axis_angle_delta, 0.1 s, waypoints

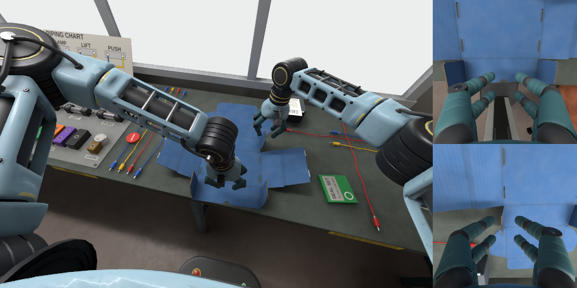R 584 -78 115, -1 4 -100, -5 100 4, 32, tips 19 -24 131, 19 24 131, -19 24 131, -19 -24 131. L 363 31 113, 15 -11 -98, 4 -99 12, 31, tips 19 24 131, 19 -23 131, -19 -24 131, -19 24 131. Base. Head 11 52. Camera 129 16 579, 61 12 -79, 20 -98 0

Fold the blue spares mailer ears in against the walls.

right position: 0.1 0.0 -0.3; rotation: 0.14 -0.99 0.03 0.5; gripper: 3.1; thumb: 0.0 0.0 0.0; index: 0.0 0.0 0.0; middle: 0.0 0.0 0.0; ring: 0.0 0.0 0.0
left position: -0.6 8.0 0.0; rotation: 0.83 -0.55 0.08 4.3; gripper: 3.1; thumb: 0.0 0.1 0.0; index: 0.0 -0.1 0.0; middle: 0.0 0.0 0.0; ring: 0.0 0.0 0.0
base: 0.0 0.0 0.0
